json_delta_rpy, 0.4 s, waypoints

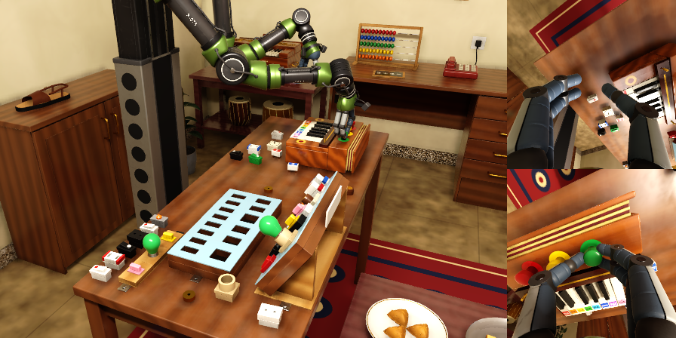R 599 110 921, 0 1 -100, -27 -96 -1, 15, tips 0 -17 144, 12 15 146, -12 15 145. L 383 390 1018, 0 0 -100, 82 -57 0, 30, tips 0 24 145, 12 -23 146, -12 -23 146. Base. Camera 862 -1344 1511, -35 82 -45, 92 39 0

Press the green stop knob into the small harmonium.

{"right": {"position": {"x": -1.7, "y": -1.9, "z": -18.9}, "rotation": {"roll": -0.2, "pitch": 0.4, "yaw": 0.0}, "grip": 0.00, "thumb": {"thumb_x": 0.0, "thumb_y": 36.9, "thumb_z": -23.9}, "index": {"index_x": 0.0, "index_y": -30.7, "index_z": -16.3}, "middle": {"middle_x": 0.0, "middle_y": -31.0, "middle_z": -16.7}}, "left": {"position": {"x": 1.0, "y": 0.1, "z": -0.2}, "rotation": {"roll": 0.1, "pitch": 0.1, "yaw": 0.0}, "grip": 0.24, "thumb": {"thumb_x": 0.0, "thumb_y": 0.2, "thumb_z": 0.1}, "index": {"index_x": 0.0, "index_y": -0.1, "index_z": -0.1}, "middle": {"middle_x": 0.0, "middle_y": 0.4, "middle_z": -0.1}}, "base": {"forward": -0.1, "left": -0.1, "turn_left": 0.0}}
